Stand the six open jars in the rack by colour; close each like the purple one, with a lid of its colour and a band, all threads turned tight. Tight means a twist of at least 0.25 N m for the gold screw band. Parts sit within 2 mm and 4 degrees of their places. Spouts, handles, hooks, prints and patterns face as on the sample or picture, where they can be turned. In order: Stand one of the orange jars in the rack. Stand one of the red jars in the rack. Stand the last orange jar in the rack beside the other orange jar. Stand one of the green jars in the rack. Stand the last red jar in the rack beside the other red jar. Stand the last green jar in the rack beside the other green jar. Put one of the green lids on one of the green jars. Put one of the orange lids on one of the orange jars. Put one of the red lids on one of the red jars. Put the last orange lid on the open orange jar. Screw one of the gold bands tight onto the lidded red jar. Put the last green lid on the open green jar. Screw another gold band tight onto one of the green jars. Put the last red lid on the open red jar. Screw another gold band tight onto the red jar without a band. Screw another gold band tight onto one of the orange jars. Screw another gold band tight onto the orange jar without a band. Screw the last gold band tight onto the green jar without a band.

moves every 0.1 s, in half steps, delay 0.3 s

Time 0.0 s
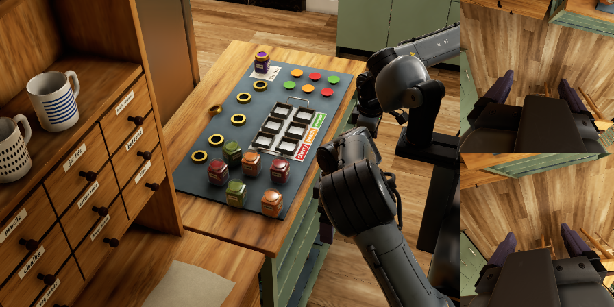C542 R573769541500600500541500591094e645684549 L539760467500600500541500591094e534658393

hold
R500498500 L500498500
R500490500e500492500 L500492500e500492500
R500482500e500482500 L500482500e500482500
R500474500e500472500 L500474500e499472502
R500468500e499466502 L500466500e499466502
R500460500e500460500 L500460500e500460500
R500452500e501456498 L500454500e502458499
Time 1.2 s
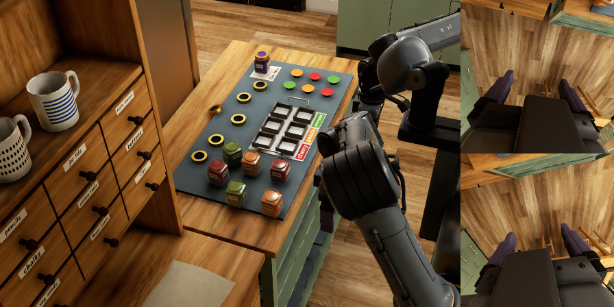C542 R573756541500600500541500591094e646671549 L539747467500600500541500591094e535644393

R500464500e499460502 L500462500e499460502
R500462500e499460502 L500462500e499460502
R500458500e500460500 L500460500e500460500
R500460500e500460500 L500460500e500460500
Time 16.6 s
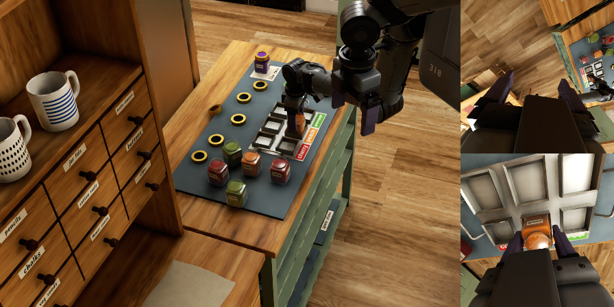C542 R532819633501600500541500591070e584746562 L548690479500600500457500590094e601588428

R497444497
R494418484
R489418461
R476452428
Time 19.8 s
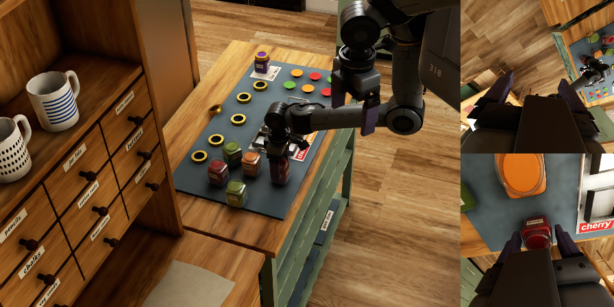C542 R514820578500600500541500591070e598746549 L548690479500600500457500590094e601588428

hold
hold
hold
hold
R500498500
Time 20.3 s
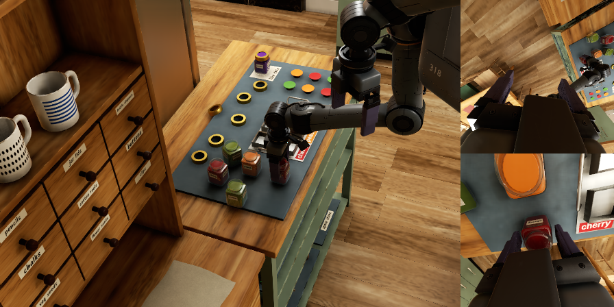C542 R514820578500600500542500591065e598746549 L548690479500600500457500590094e601588428

R500482500
R501458504
R507446533
R515444569
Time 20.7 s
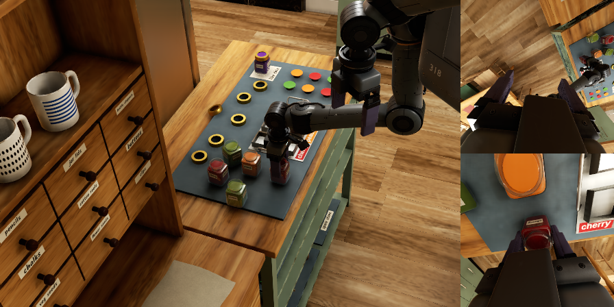C542 R514820578500600500542500591055e598746548 L548690479500600500457500590094e601588428

R522454594
R525468605
R526484608
R526498604
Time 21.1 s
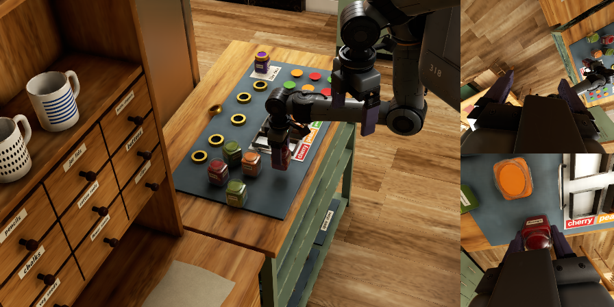C542 R517808588500600500542500591055e596746547 L548690479500600500457500590094e601588428

R516518572
R507534531
R502530507
hold
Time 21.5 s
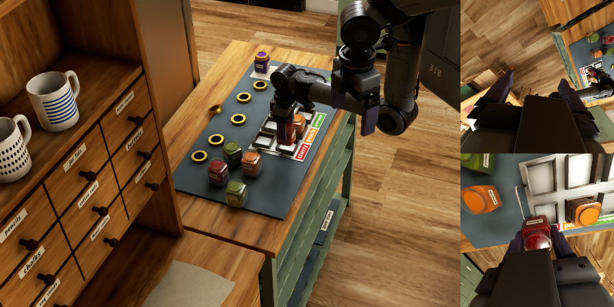C542 R522806611500600499542500591055e589746551 L548690479500600500457500590094e601588428

hold
hold
R500514500
R500530500
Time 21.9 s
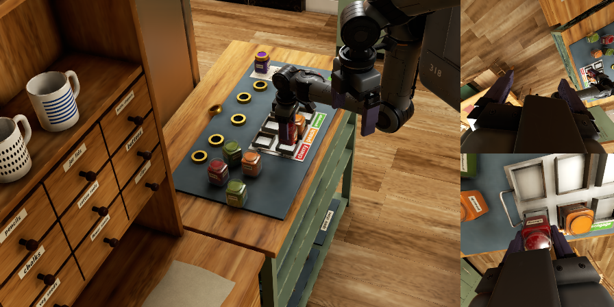C542 R523811613500600500542500591055e589746552 L548690479500600500457500590094e601588428

R500534500
R500530500
R500516500
R500504500
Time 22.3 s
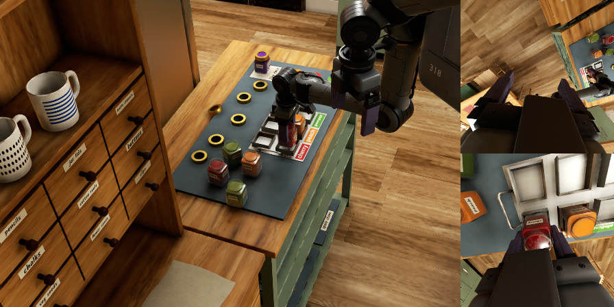C542 R523816613500600500542500591055e589746553 L548690479500600500457500590094e601588428

hold
hold
R498502499500498500515
hold
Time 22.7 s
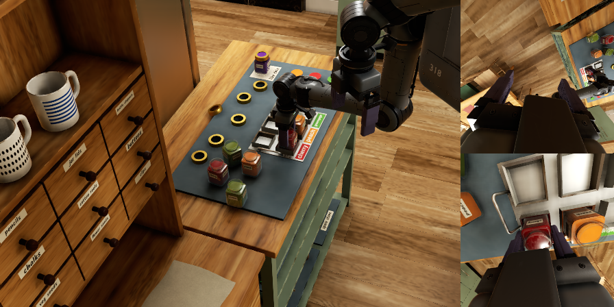C542 R523819613500600500542500591055e589746554 L548690479500600500457500590094e601588428

R498502499500500500500
hold
hold
hold
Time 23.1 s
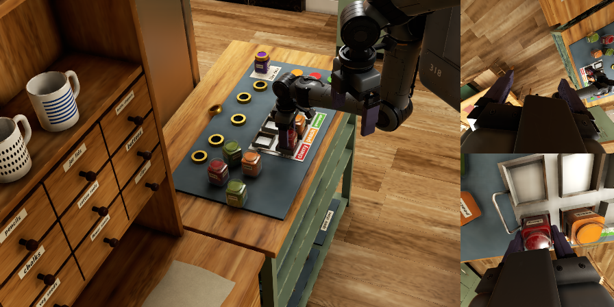C542 R523819613500600500541500591070e588746554 L548690479500600500457500590094e601588428

R502496501
R502476501
R501454498
R491428495
R481416488
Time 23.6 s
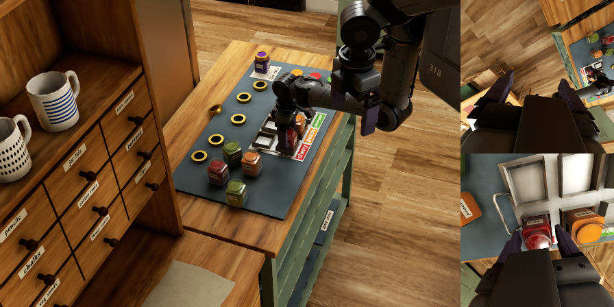C542 R523817613500600500541500591070e589746553 L548690479500600500457500590094e601588428

R455440468
R433474445
R419500434
R417516436
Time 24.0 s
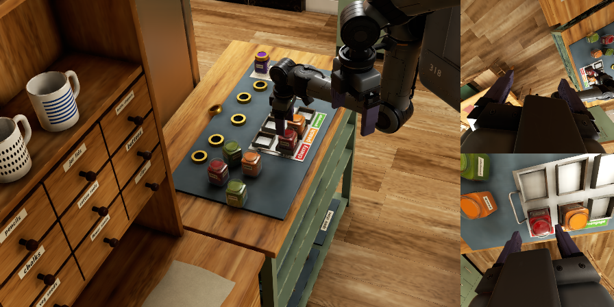C542 R518802609500600500541500591070e588746552 L548690479500600500457500590094e601588428

R419520436
R426518440499498502500
R446518457
R466518473
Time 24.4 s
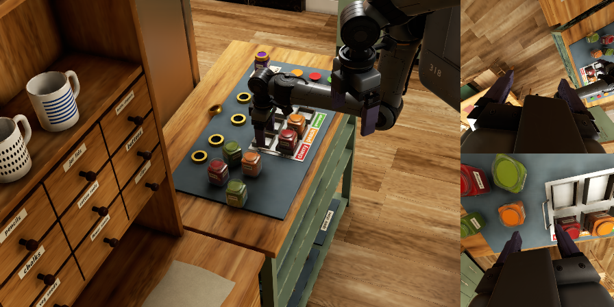C542 R500804595501600500541500591070e581746556 L548690479500600500457500590094e601588428

R485512487
hold
hold
R500528500
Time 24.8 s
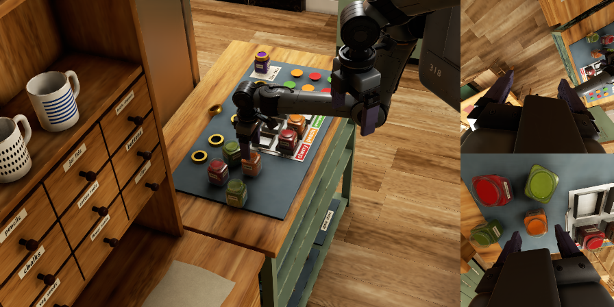C542 R491808588500600500540500591070e576745557 L548690479500600500457500590094e601588428

R500556500500502500500
R500558500
R499544502
R499524502
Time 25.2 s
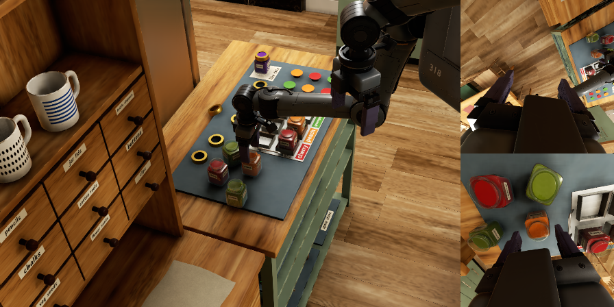C542 R491814588500600500541500591070e575745557 L548690479500600500457500590094e601588428

hold
R500500500
hold
R500500500500500500474
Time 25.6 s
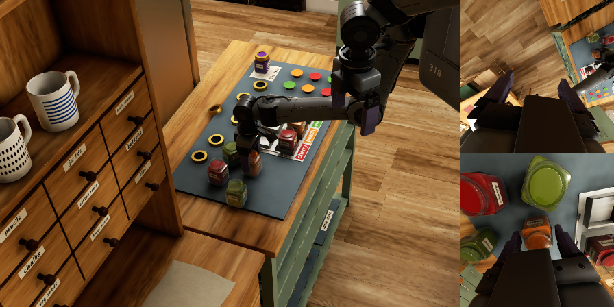C542 R491820588500600500541500591070e574745557 L548690479500600500457500590094e601588428

hold
hold
hold
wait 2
R501496498
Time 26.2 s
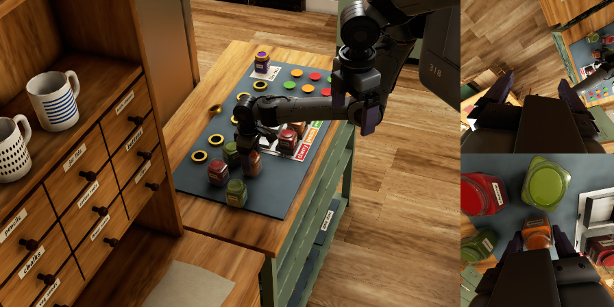C542 R491820588500600500541500591056e574745557 L548690479500600500457500590094e601588428

R501478498
R501456504
R507440527
R518436551
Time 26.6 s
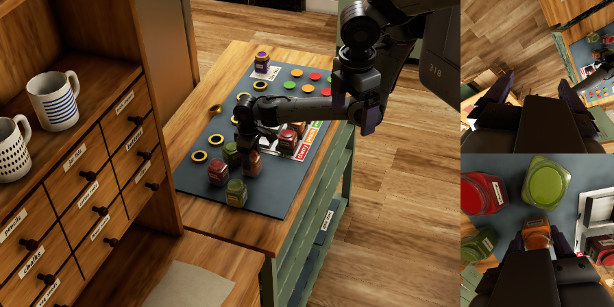C542 R491818588500600500541500591055e574745557 L548690479500600500457500590094e601588428

R529458578
R536484596
R538496603
R538498605
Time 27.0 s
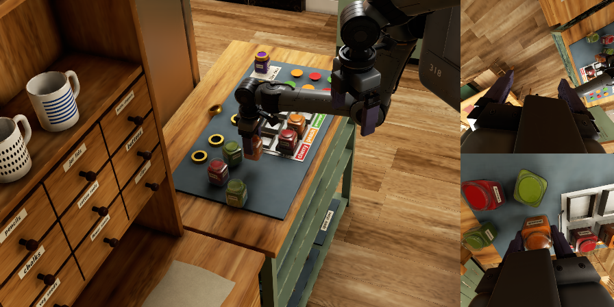C542 R495807598500600500541500591055e576745558 L548690479500600500457500590094e601588428

R538498605
R540498604
R539500601
R535504594
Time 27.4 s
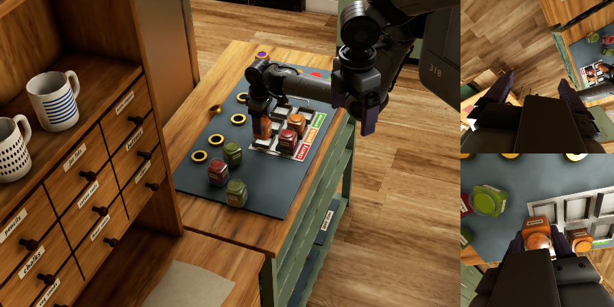C542 R504806622500600499541501591055e574744565 L548690479500600500457500590094e601588428

R523516563
R512526531
R504520507
hold
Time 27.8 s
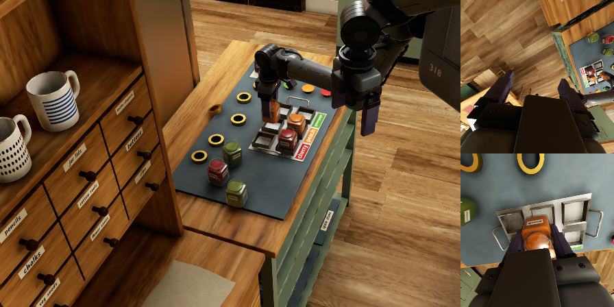C542 R511808641500600499541501591055e571741574 L548690479500600500457500590094e601588428

hold
hold
R500510500
R499520502501500498500
R499524502
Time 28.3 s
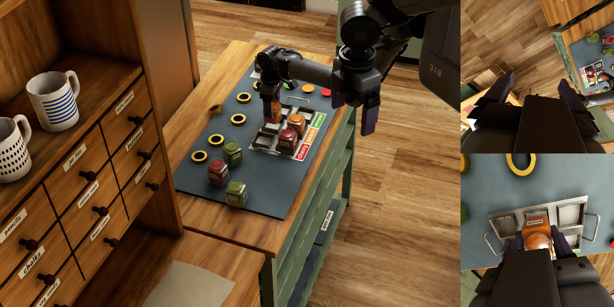C542 R512811642500600500541500591055e571741575 L548690479500600500457500590094e601588428

R498522499
R498520499
R500518500
R499510502
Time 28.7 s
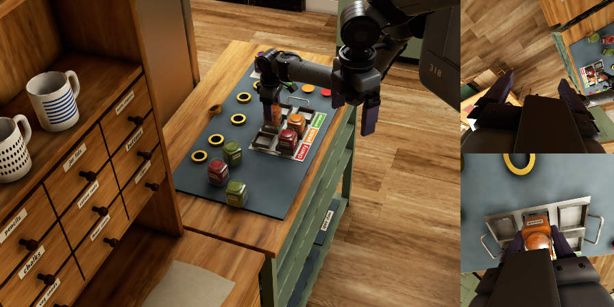C542 R512816642501600500541500591056e570740577 L548690479500600500457500590094e601588428

hold
R500500500500500500500
hold
R500502500500500500515
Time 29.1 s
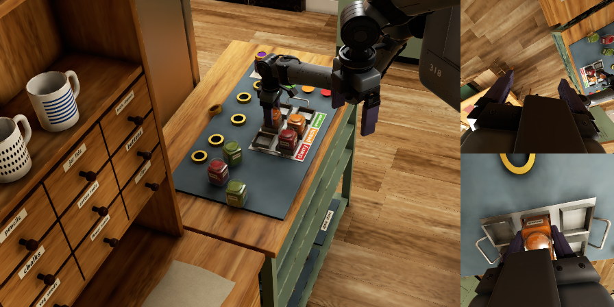C542 R512819642501600500541500591055e570740578 L548690479500600500457500590094e601588428

hold
hold
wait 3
R500496500
R500476500
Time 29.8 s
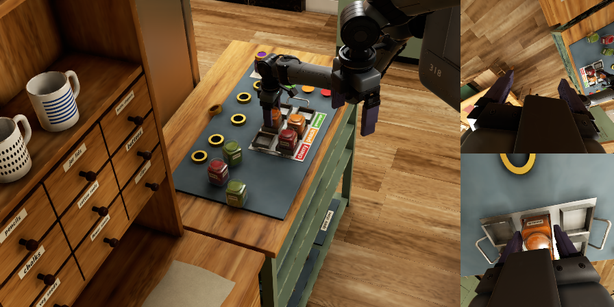C542 R512819642501600499541500591070e570740578 L548690479500600500457500590094e601588428

R498452499
R493426494500504500500
R482414482500508500500
R461438457500516500500
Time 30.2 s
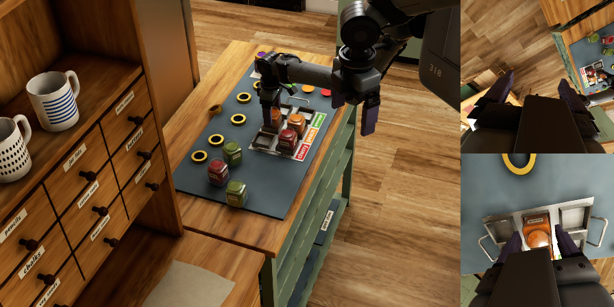C542 R512814642501600500541500591070e570740576 L548690479500600500457500590094e601588428

R439474432500526500500
R429500416500532500500
R426512418500532500500
R428516418500532500500
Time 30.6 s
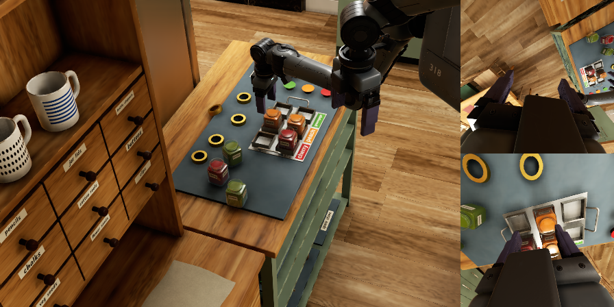C542 R503801633500600500552500585070e569742571 L548690479500600500457500590094e601588428

R428516418500532500500
R430516421499532502500
R434514428499530502500
R451516446500522500500
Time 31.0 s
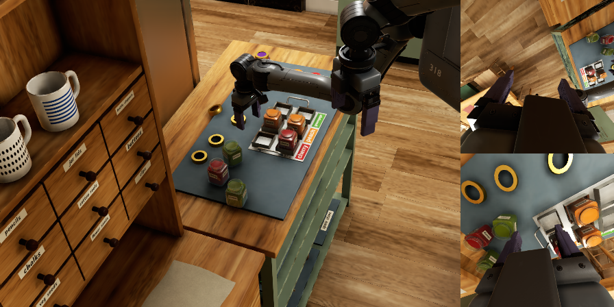C542 R487804615501600500572499569070e564741567 L548690479500600500457500590094e601588428

R469516466500516500500
R486510485
hold
hold
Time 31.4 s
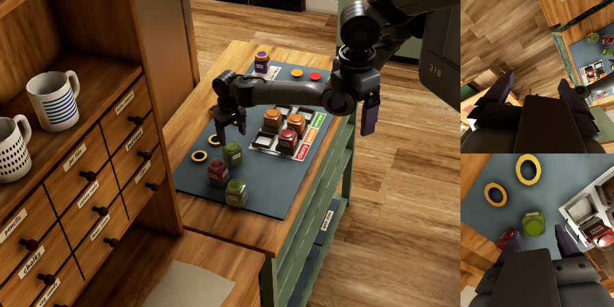C542 R476807602501600500584499555070e556739564 L548690479500600500457500590094e601588428

R502500499
hold
R500506500
R501528502500502500500
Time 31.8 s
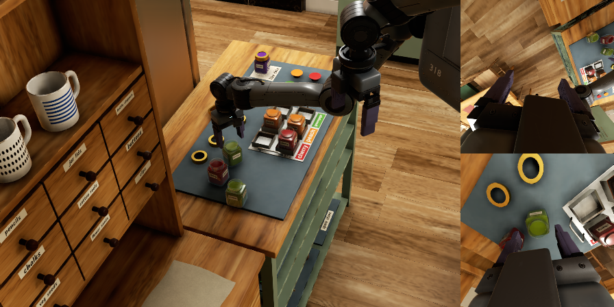C542 R475807602500600500584500554070e556738564 L548690479500600500457500590094e601588428

R502552501
R502556501
R500546500
R500524500
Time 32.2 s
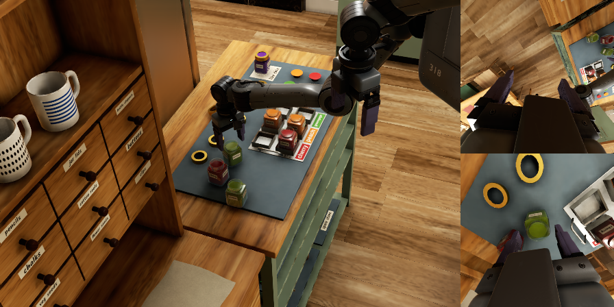C542 R476814602500600500584500554070e554738564 L548690479500600500457500590094e601588428

hold
R500502500
hold
hold
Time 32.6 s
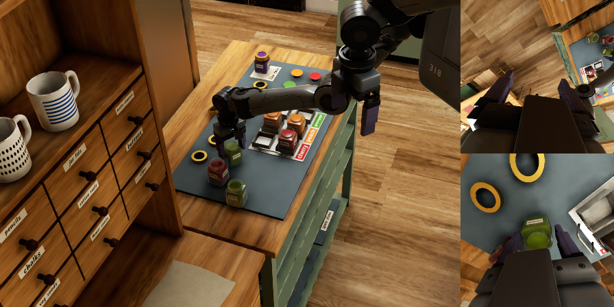C542 R476820602500600500584500554070e552737564 L548690479500600500457500590094e601588428

R500498500499502502474
hold
R502500499500500500500
R500500500
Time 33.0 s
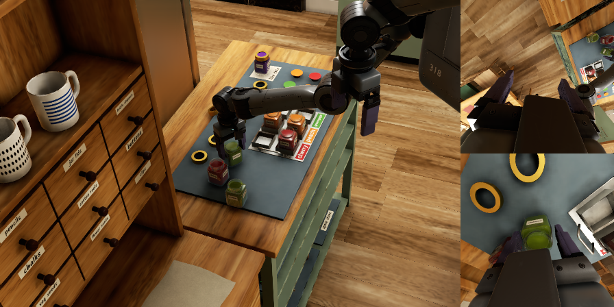C542 R476820602500600500585500553070e553737564 L548690479500600500457500590094e601588428

hold
hold
R500496500
R500476500
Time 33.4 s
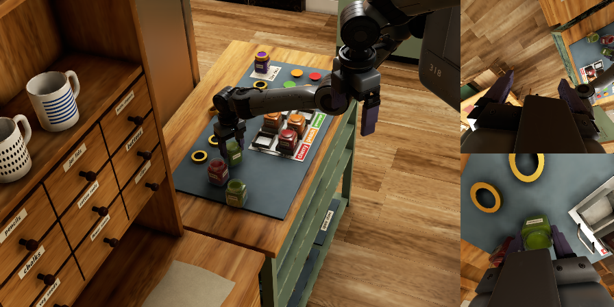C542 R476820602500600500585500553056e553737563 L548690479500600500457500590094e601588428

R499448504
R505418512500498500500
R516402524500494500500
R538422553500484500500
R560454580501478498500
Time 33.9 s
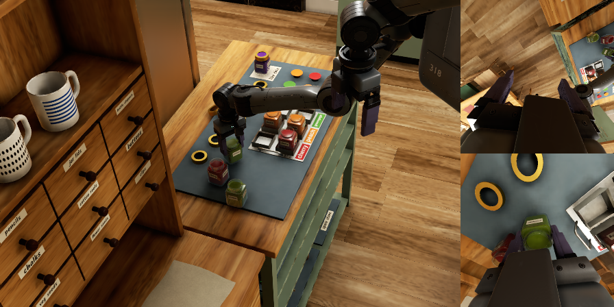C542 R476812602500600500585500553055e556739564 L548690479500600500457500590094e601588428

R571476596501474498500
R571484598500474500500
R571488598500474500500
R573490597500474500500
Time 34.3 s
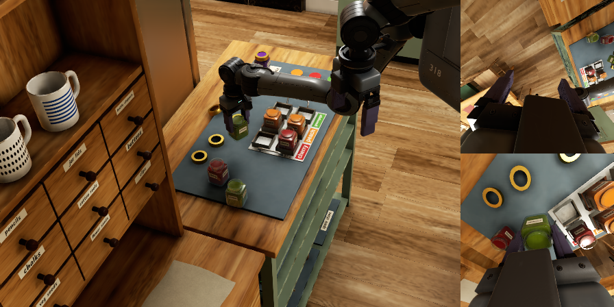C542 R486798615500600500577500564055e564741568 L548690479500600500457500590094e601588428

R573490597500474500500
R571490596500472500500
R571492596502472499500
R568502593502476499500
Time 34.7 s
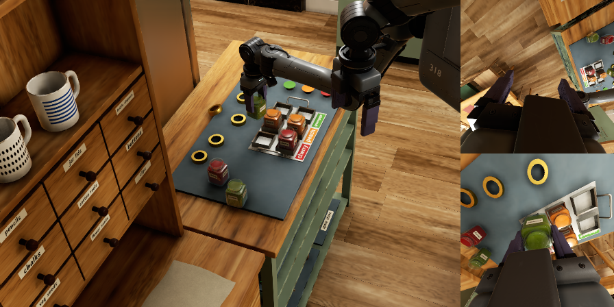C542 R503796637500600499562501578055e567740574 L548690479500600500457500590094e601588428

R554540572500482500500
R534572548500488500500
R517576520500494500500
R505558506
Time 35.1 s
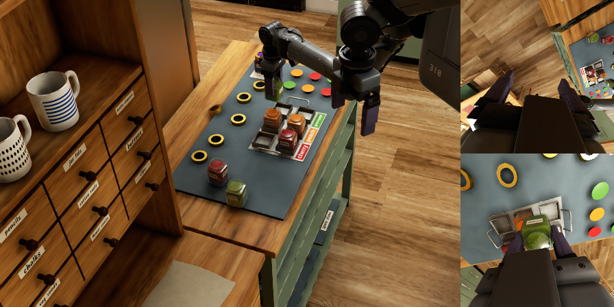C542 R518796658500600500545500589055e569737584 L548690479500600500457500590094e601588428

R498530499
hold
hold
hold
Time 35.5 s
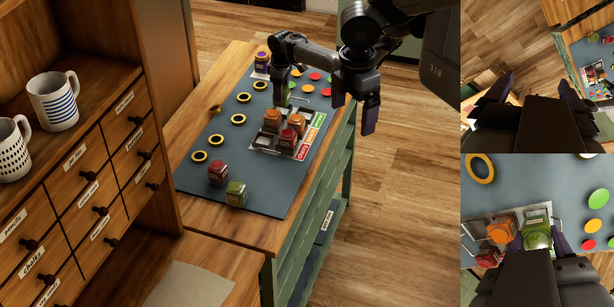C542 R521811662500600499542501591055e569735588 L548690479500600500457500590094e601588428

R500514500
R500530500
R500532500
R498528499
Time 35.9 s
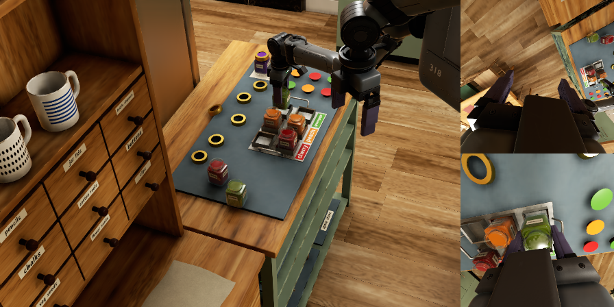C542 R521812662500600500542500591055e569735589 L548690479500600500457500590094e601588428

R498516499
hold
hold
R500502500501500498515
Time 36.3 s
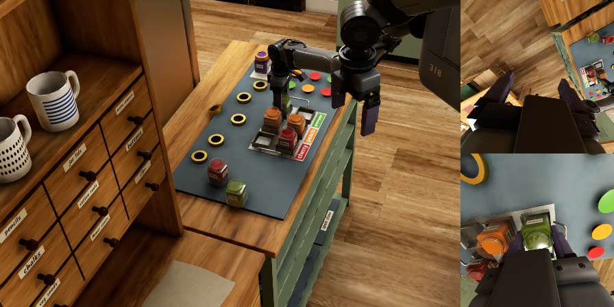C542 R521819662500600499542500591056e568734591 L548690479500600500457500590094e601588428

hold
R500502500500500500500
hold
hold
